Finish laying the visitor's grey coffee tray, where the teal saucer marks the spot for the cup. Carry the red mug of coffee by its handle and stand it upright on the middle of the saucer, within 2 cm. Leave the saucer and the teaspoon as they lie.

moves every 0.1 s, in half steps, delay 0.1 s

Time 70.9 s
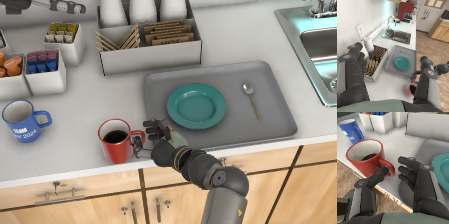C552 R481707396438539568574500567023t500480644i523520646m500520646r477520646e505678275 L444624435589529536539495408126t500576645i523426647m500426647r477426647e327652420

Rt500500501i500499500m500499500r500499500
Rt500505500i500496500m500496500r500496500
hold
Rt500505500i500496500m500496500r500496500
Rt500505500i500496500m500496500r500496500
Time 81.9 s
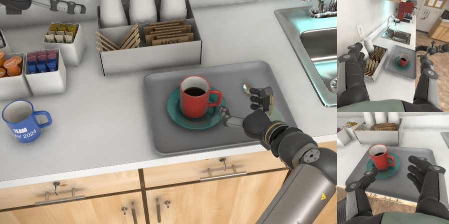C552 R542688404466541585593500538072t500455645i523544647m500544646r477544647e520659286 L444624435589529536539495408126t500576645i523426647m500426647r477426647e327652420

R499492494
hold
hold
hold
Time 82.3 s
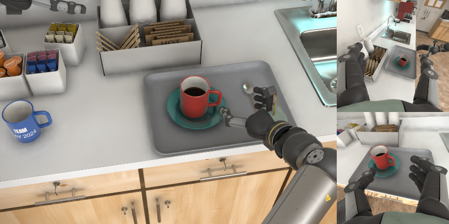C552 R542686403465540585593500538078t500452645i523547647m500547646r477547647e521658284 L444624435589529536539495408126t500576645i523426647m500426647r477426647e327652420

hold
hold
hold
hold
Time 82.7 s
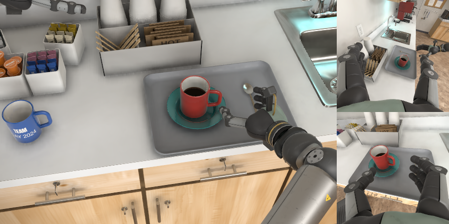C552 R542686403465540585593500538078t500451645i523547647m500547646r477547647e521658284 L444624435589529536539495408126t500576645i523426647m500426647r477426647e327652420

hold
hold
hold
hold
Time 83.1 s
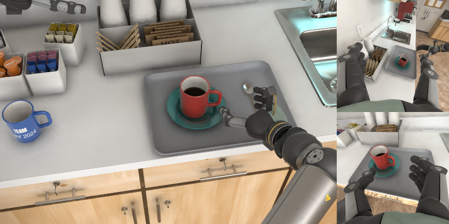C552 R542686403465540585593500538078t500451645i523547647m500547646r477547647e520658284 L444624435589529536539495408126t500576645i523426647m500426647r477426647e327652420

hold
hold
hold
hold
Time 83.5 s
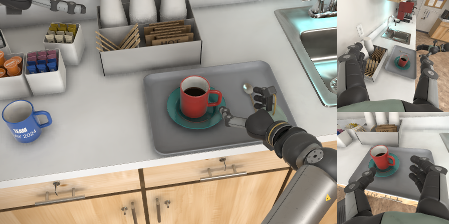C552 R542686403465540585593500538078t500451645i523547647m500547646r477547647e520658284 L444624435589529536539495408126t500576645i523426647m500426647r477426647e327652420

hold
hold
hold
hold
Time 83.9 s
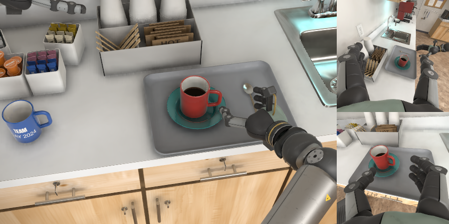C552 R542686403465540585593500538078t500451645i523547647m500547646r477547647e520658284 L444624435589529536539495408126t500576645i523426647m500426647r477426647e327652420

done
